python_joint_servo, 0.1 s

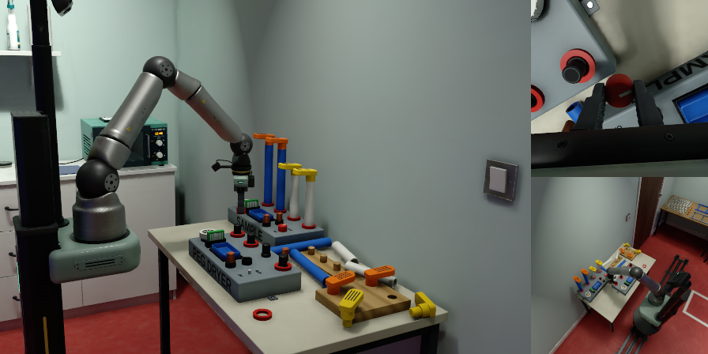R joints -31 35 -25 106 21 43 22, 536 107 140, 1 1 -100, 45 89 1, 30. Torso joints 518. Base. Camera -244 -1531 662, 46 86 -22, 88 -47 2
arm.servo_j([-0.545, 0.614, -0.435, 1.842, 0.370, 0.756, 0.377])
arm.gripper.move(0.030)
torso.move(0.518)
base.move(0.000, 0.000, 0.000)

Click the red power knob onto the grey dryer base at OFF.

arm.servo_j([-0.541, 0.565, -0.513, 1.910, 0.401, 0.767, 0.435])
arm.gripper.move(0.020)
